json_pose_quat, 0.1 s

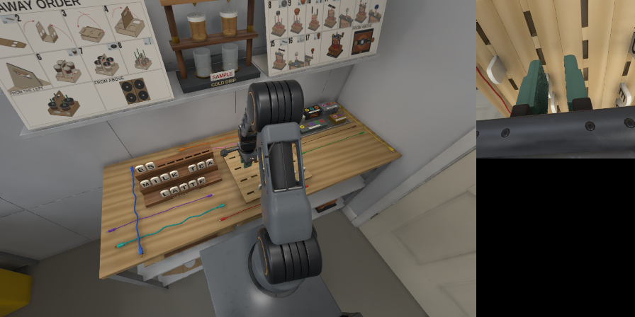R 480 -97 111, 1 0 -100, 100 2 1, 21. Base. Camera 10 138 804, 57 -24 -79, -38 -92 0
{"arm": {"position": [0.480, -0.097, 0.111], "rotation": [0.002, 0.701, 0.713, 0.005], "gripper": 0.021}, "base": [0.000, 0.000, 0.000]}

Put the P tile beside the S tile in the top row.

{"arm": {"position": [0.465, -0.143, 0.096], "rotation": [0.004, 0.701, 0.713, 0.002]}}
